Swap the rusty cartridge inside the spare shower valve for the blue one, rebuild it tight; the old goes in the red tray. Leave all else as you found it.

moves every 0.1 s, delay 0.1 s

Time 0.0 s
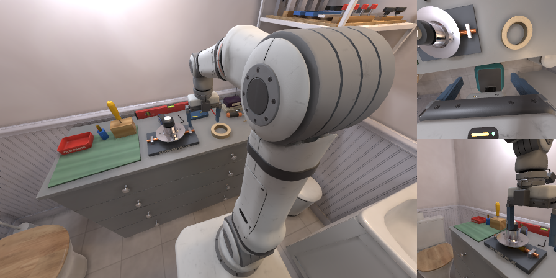C544 R497591375500600500596500526110e524512288

hold
R500498500
R500492500e500492500
R500484500e500483500
R500477500e500477500
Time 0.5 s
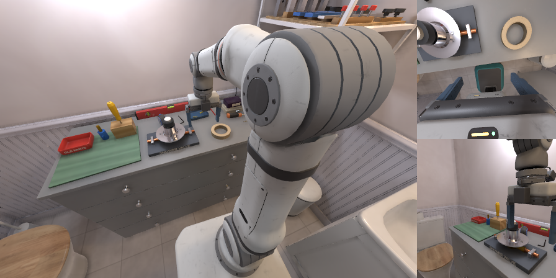C544 R497591375500600500596500526110e524514288

R500473500e500477499
R500473500e500478499
R500477500e500479499
R500480500e500479500
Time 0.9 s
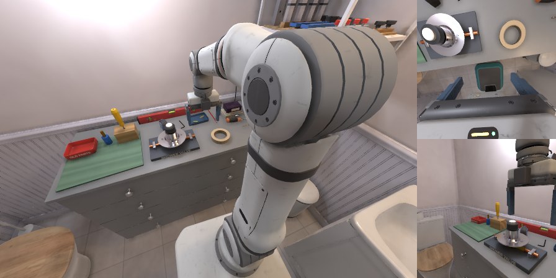C544 R497590375500600500596500526110e524514287

R500479500e500479500
R500479500e500479500
R500479500e500479500
R500479500e500479500
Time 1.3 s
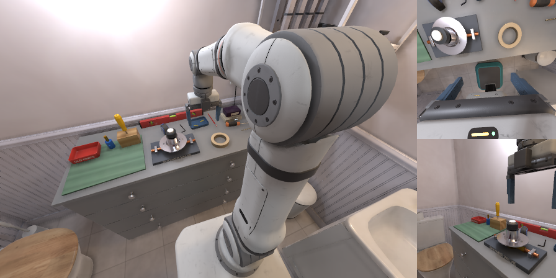C544 R497590375500600500596500526110e524514287

R500482500e500479500
R500489500e500482501
hold
hold
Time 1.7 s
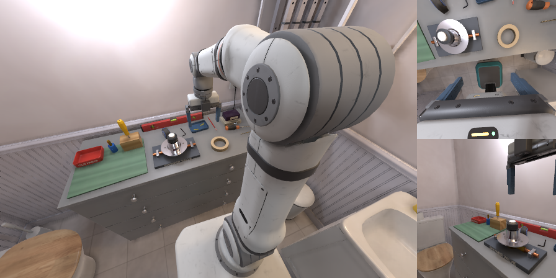C544 R497592375500600500596500526110e524513288

hold
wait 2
B500500501
B500500505
B500500512
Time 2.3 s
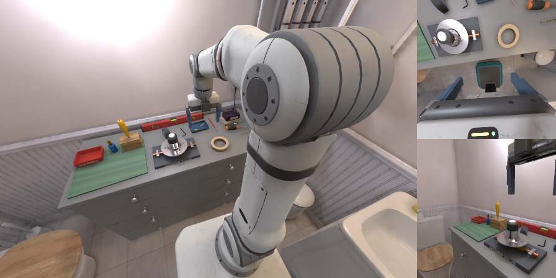C544 R497592375500600500596500526110e524512288

B500500521
B500500531
R499500499 B500500540
B500500548
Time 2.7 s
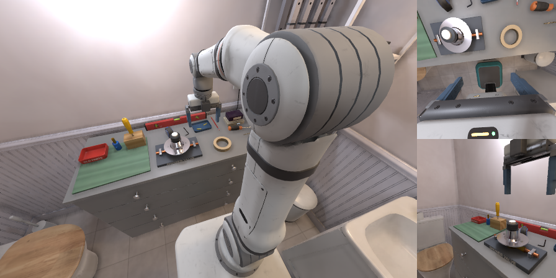C544 R497591375500600500596500526110e524513288

B501501557
B501501565
R499500500 B500501574
B500502581
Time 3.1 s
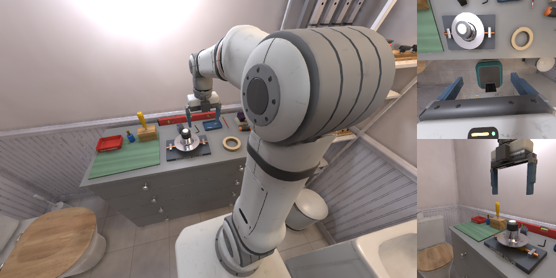C544 R497592375500600500596500526110e524512288

B501503588
R499500501 B501503594
B501503600
B501504604
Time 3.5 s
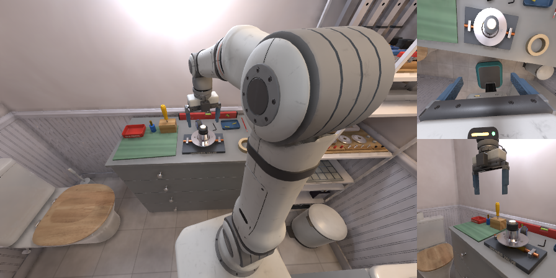C544 R497591375500600500596500526110e524512288

R499500499500499500500 B501505609
B500505613
B500506616
B501509617
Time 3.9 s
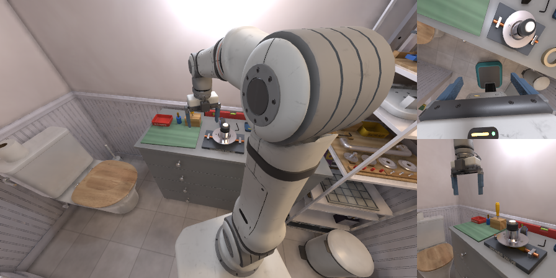C544 R496591375500600500596500527110e524513288

B501509619
B500508620
B503512620
B504514614
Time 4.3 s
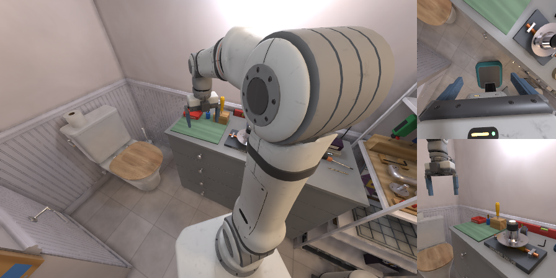C544 R496591375499600500596501527110e523513289

B500508607
B501510610
B503516600
B500511594
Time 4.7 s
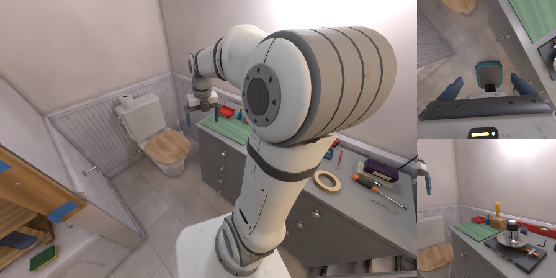C544 R496591375499600500596501527110e524513288

B499510598
B503517588
B501515577
B498511575
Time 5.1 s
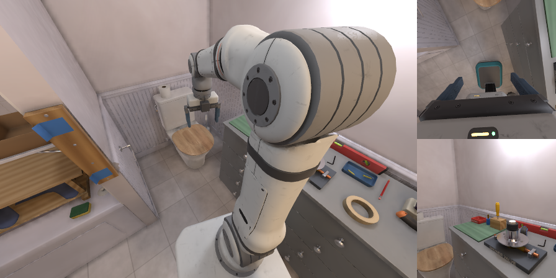C544 R497592374501600500596500527110e527512286

B499515574
B499517567
R496503503 B496514565
B497516565
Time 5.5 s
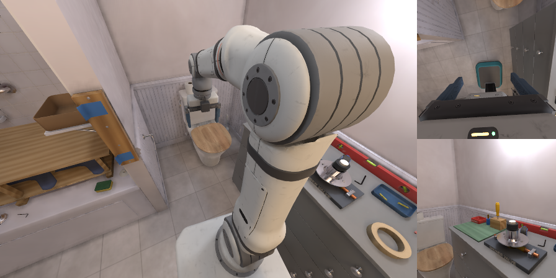C544 R497592374500600500596500527110e525512287

B497519557
B496517553
B496518550
R503498499 B498519543
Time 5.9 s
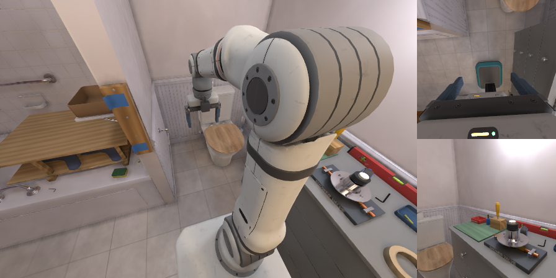C544 R496591375500600500596500527110e523513288

R497501502500501500500 B498519536
B499519529
B500520521
B500520511
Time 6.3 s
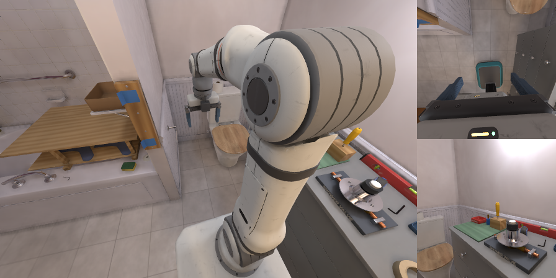C544 R496591375499600500596501526110e523513288

R500501501 B501520502
B503520493
B505520482
R500500501 B507520469
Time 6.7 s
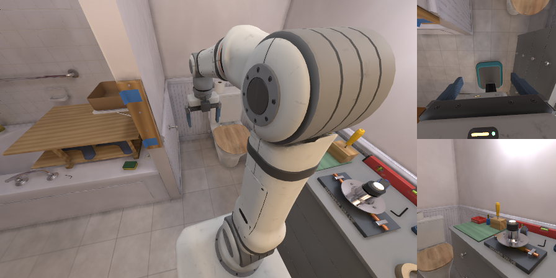C544 R497591375499600500596501526110e524512288

B509520454
B510519440
R501500500 B512519427
B513518416
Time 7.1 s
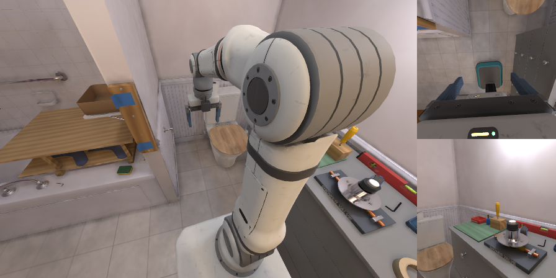C544 R497591375499600500596500526110e524512287

B514517406
B515517394
R501500500 B516516387
B517514378
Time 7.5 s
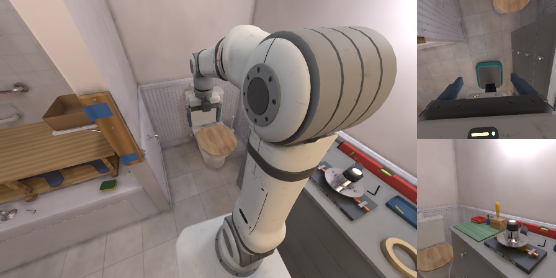C544 R497591375499600500596500526110e523512287

R501500501500501500500 B517513369
B517512362
B518510358
B519507354
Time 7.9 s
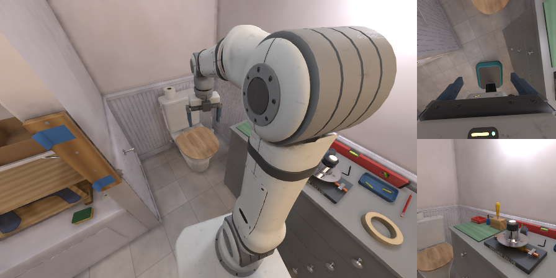C544 R498591375500600500597500526110e524512287

R502501502 B518507351
B517506351
B519501358
B520498365
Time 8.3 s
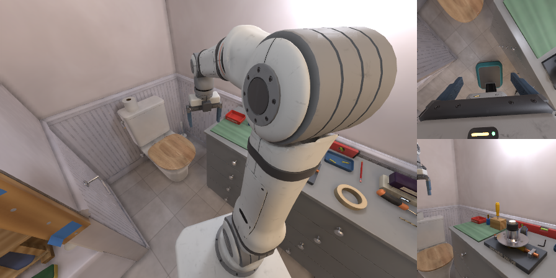C544 R498591375500600501597500526110e524512287

B517500366
B518496370
B521490387
B517495393
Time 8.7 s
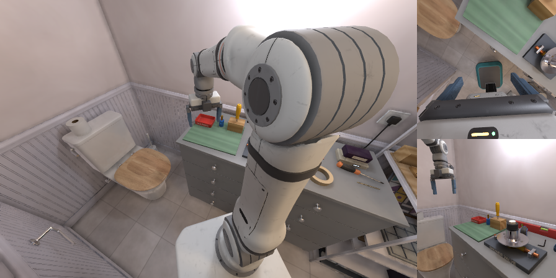C544 R498591375499600501597500526110e523512286

B516494396
B519487416
R505503509 B516489423
B513490424
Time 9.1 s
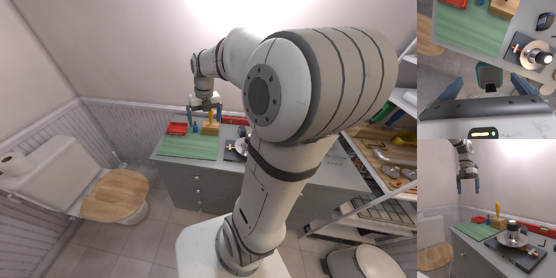C544 R497593374499600499597501526110e522513284

B516484441
R505503507499499500500 B514484452
R500502501 B510487458
B508484463
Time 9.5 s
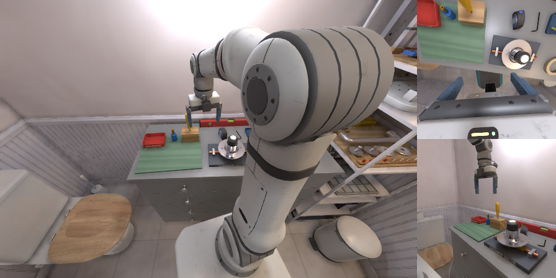C544 R497592375499600499596501527110e523513286

R501500501 B505482469
B502483468
B501482471
B500481476
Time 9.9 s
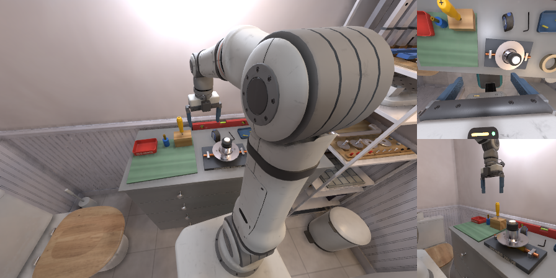C544 R497591375500600500596500527110e524512288

B498481483
hold
hold
hold
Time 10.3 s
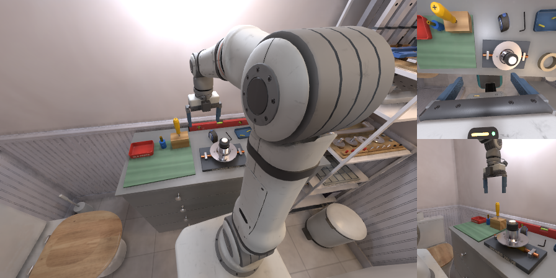C544 R497591375500600500596500526110e524512288

R500500500
hold
hold
hold
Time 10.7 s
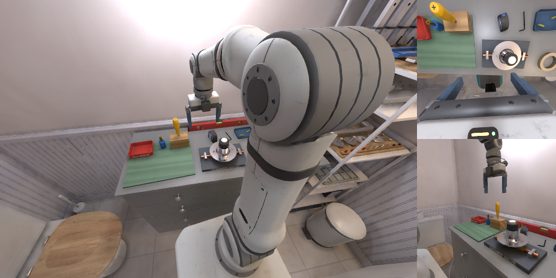C544 R497591375500600500596500526110e524512288

hold
R507506501500500500460 B500500500
R515514503500501500460
R527523508500504500460
R537527508500506500460
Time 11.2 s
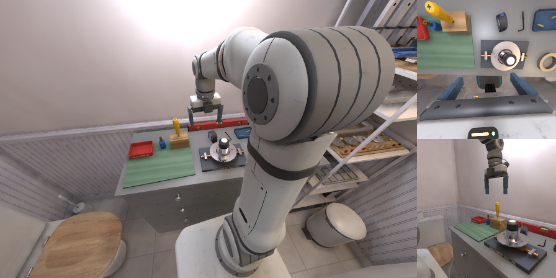C544 R500594376500600500597500526104e524513288

R543528509500507500460
R541528510500506499460
R533526508500505499467
R524520505
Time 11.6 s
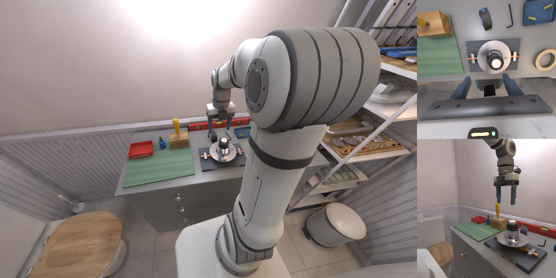C544 R516606379499600500598501517068e525513293

R514514503
R506509502
R501505500
R500502499500501500500
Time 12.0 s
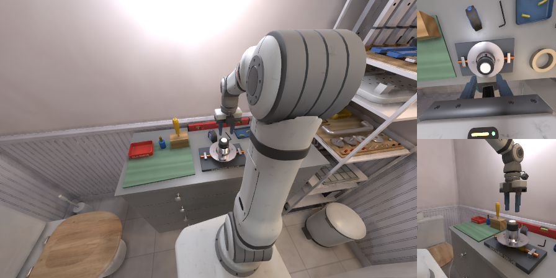C544 R523613381500600500599500515044e526514297

R500500500
hold
hold
hold
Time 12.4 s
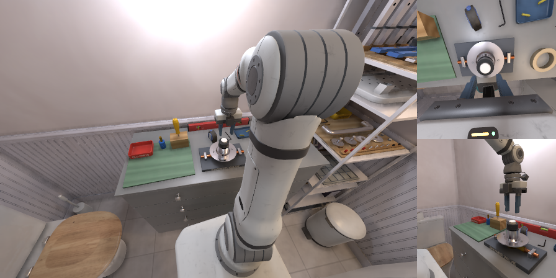C544 R523613381500600500599500514044e526514297

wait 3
R499506502
R498513505
R497521505
R498524503
R499522501
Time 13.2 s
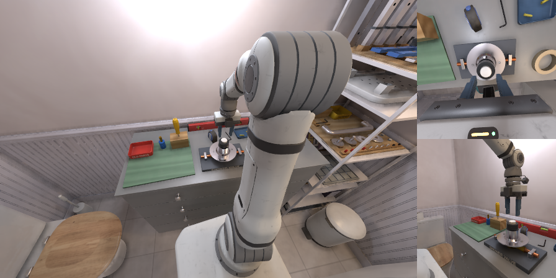C544 R523618382500600500599500514044e526515301

R500516500
R500511500
R500506500
R500503500
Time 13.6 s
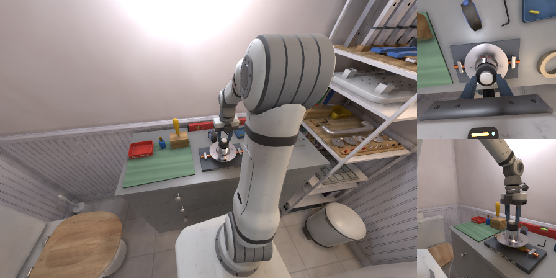C544 R522626383500600500599500514044e526516305

hold
hold
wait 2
R500500500500500500460
R500500500500500500460
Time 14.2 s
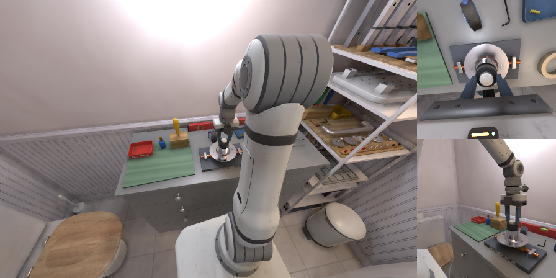C544 R522626383500600500599500514044e526516305

R500500500500500500460
R500500500500500500466
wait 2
R500496500
R500489500
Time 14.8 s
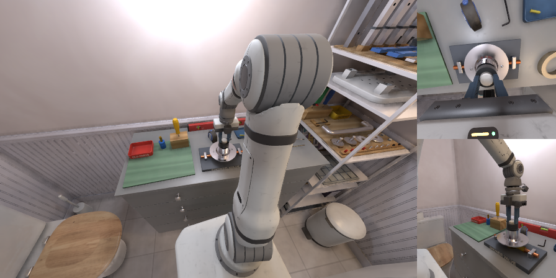C544 R522626383500600500599500514031e526516305

R497482499
R492480499
R481486499500499500500
R466496499
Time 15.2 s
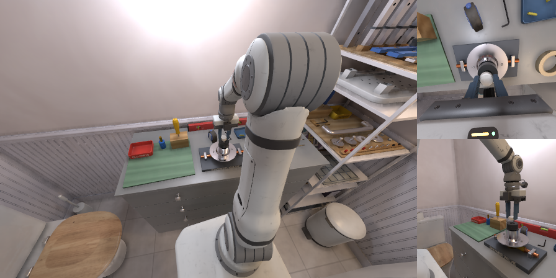C544 R521620383500600500599500514031e525515302

R455506499500499500500
R450513499500498500500
R450518498
R451520497500498501500
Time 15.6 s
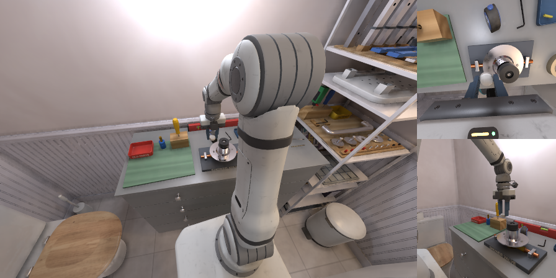C544 R504622382501600500599499516031e521516304

R452523498
R453526498500498501500
R456530498
R460534498
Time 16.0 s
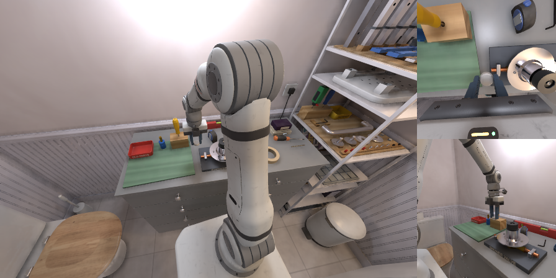C544 R484631382500600500598500519031e513519311

R468539499500499500500
R478543499
R488539499
R496530499501500501500
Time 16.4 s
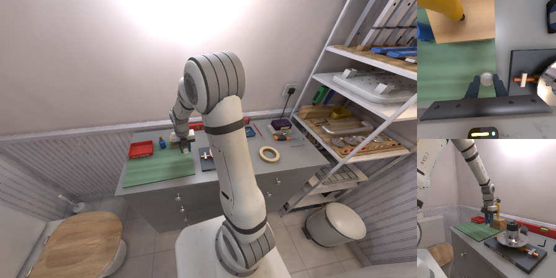C544 R470647381501600499598499520031e502526321

R499520500
R500513500
R500507500
hold
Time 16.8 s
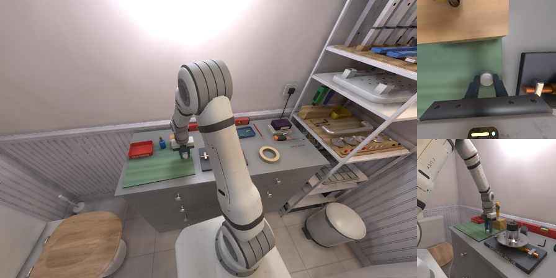C544 R469657381500600500598500520031e499530326

hold
R500501500499500500514
hold
hold
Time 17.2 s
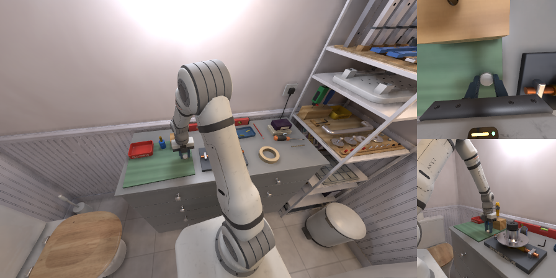C544 R469658381500600500598500520031e499530326

hold
hold
hold
R500495500
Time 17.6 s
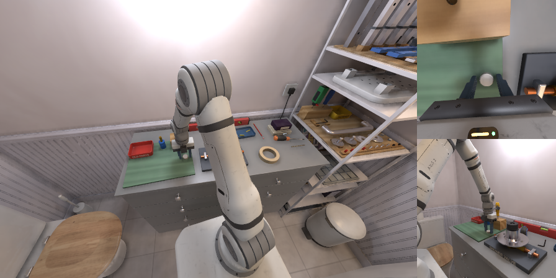C544 R469658381500600500598500520045e499530327

R500486500
R500474500
R500461500
R500453501
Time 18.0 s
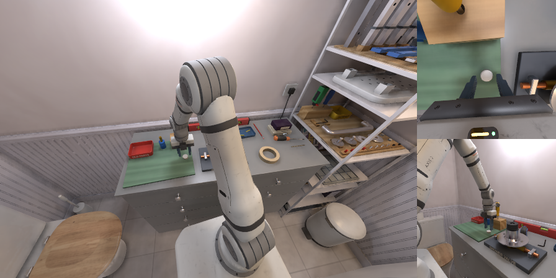C544 R469650381500600500598500520045e500528324

R499449503
R498449505
R497449507
R496450511500505499500
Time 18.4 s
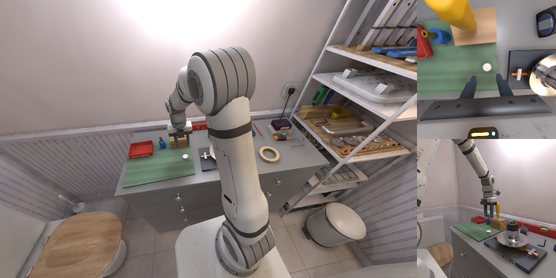C544 R468629383500600500598500520045e506522314

R494451515500512500500
R491456522500518500500
R488463529500522500500
R484474536500523500500
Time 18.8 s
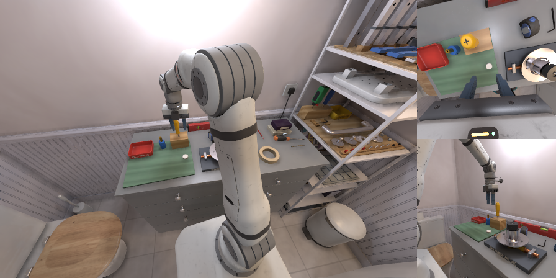C544 R465609390500600500600500501045e507520312

R482486542500523500500
R483495540500519500500
R487501532500513500500
R491503520501507500500
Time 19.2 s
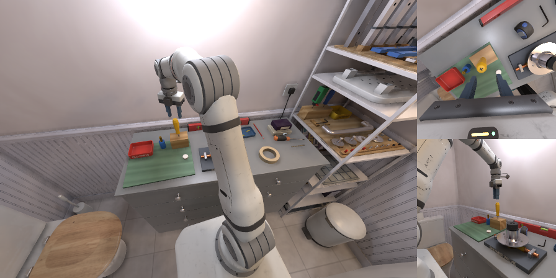C544 R459604406500600499596500472045e502527323

R495504510
R498504504
hold
hold
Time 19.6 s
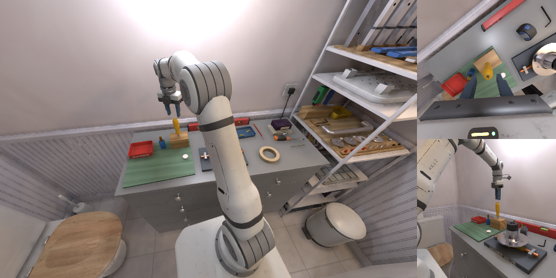C544 R457605410500600500595500468045e499531328

R500500500
hold
hold
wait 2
R501510497
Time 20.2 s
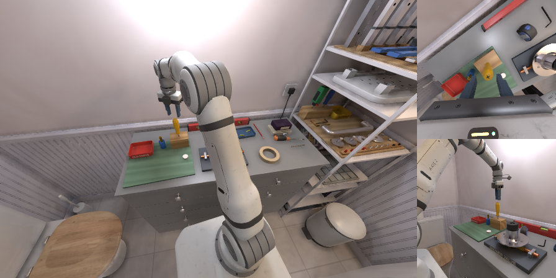C544 R457606410500600500595500468045e499531329

R502521496
R502535496500500499500
R501543497
R500541498
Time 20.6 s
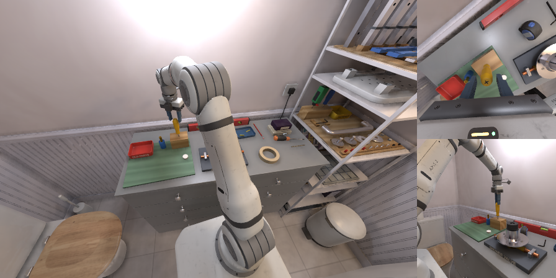C544 R457616409501600500595499468045e499531329

R500530499
R501518499
R501512500
R500506500
